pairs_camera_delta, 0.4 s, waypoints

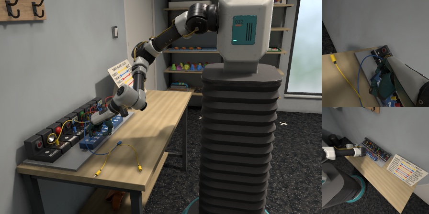R -264 127 1103, -13 87 48, -97 -1 -26, 11, tips 17 29 106, 18 65 108, 7 43 74, -10 40 66, -22 40 60. Base. Camera 1307, -3 -94 -34

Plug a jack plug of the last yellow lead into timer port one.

position x=+13 y=+24 z=-13 rotation rx=-24.2 ry=+9.1 rz=-5.3 grip=+1 thumb thumb_x=-1 thumb_y=+0 thumb_z=+0 index index_x=+0 index_y=+0 index_z=+0 middle middle_x=+0 middle_y=+0 middle_z=+0 ring ring_x=+0 ring_y=+0 ring_z=+0 little little_x=+0 little_y=+0 little_z=-1
